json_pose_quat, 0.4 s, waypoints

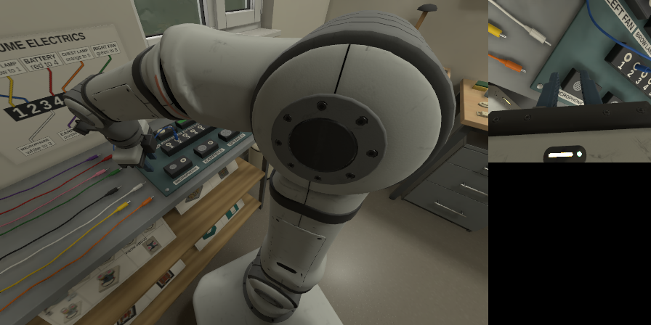R 430 209 884, 29 -6 -96, 88 -38 29, 30. Base. Camera -3 116 1245, 63 -29 -71, -42 -91 0
{"arm": {"position": [0.430, 0.209, 0.884], "rotation": [0.106, 0.823, 0.548, 0.104], "gripper": 0.030}, "base": [0.000, 0.000, 0.000]}

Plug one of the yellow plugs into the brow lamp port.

{"arm": {"position": [0.390, 0.276, 0.876], "rotation": [0.226, 0.706, 0.670, -0.040]}}
